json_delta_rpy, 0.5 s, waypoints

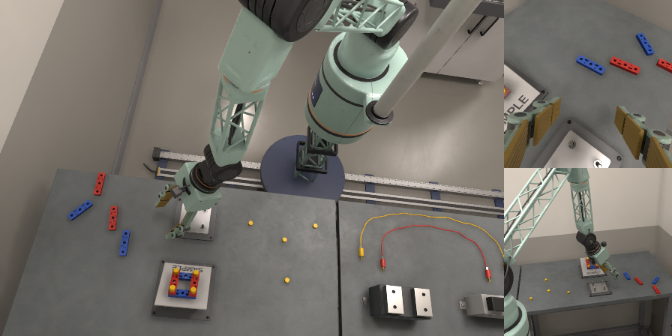R 605 569 88, 45 24 -86, 46 -89 -1, 98. Base. Camera 443 903 1226, -7 -43 -90, -99 -8 12

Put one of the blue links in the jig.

{"arm": {"position": {"x": 120.6, "y": 70.6, "z": -26.5}, "rotation": {"roll": 4.2, "pitch": -9.0, "yaw": -23.4}}}
